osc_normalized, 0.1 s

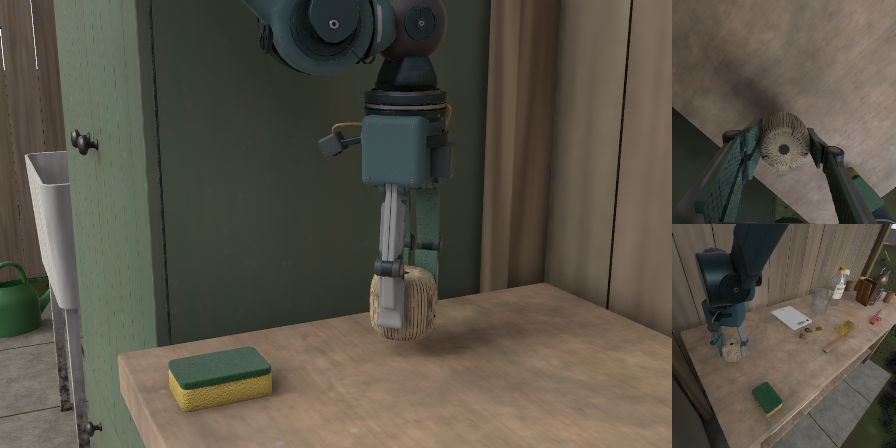R 671 476 949, 0 0 -100, 0 -100 0, 72. Camera 910 -374 1256, -34 91 -24, 94 35 -1

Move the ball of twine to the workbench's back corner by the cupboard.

[0.024, 0.026, 0.015, 0.000, 0.000, 0.000, 0.15]
